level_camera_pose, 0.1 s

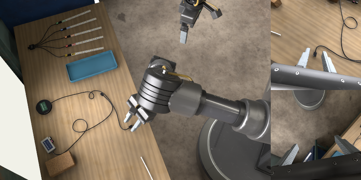R 150 884 695, 0 100 0, -45 0 -89, 110. L -76 1118 419, -47 82 -34, -59 0 81, 36. Camera 1145, -5 89 45, 100 5 0
R537721424500600500455500411110 L481779355453582466441500581036

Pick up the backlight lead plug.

L481780355453582466441500581022
